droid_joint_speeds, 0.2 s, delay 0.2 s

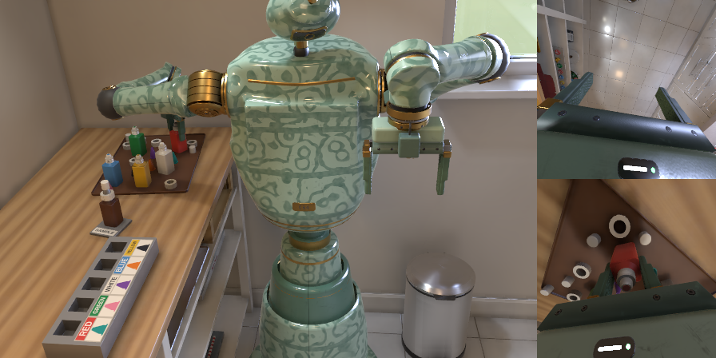R joints 139 105 54 100 -45 -106 -132, -304 -461 945, 1 -1 -100, 60 80 0, 41. L joints 131 29 -108 71 162 -124 83, 534 207 1240, 0 0 -100, 0 100 0, 110. Torso joints 352. Base. Camera 1401 111 1746, -86 -14 -49, -12 99 -6

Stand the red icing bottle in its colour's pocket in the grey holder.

[-0.14, -0.50, -0.12, 0.36, -0.25, -0.24, 0.09, 0.65, 0.00, 0.00, 0.00, 0.00, 0.00, 0.00, 0.00, 0.00, 0.000, 0.000, 0.000, 0.00]
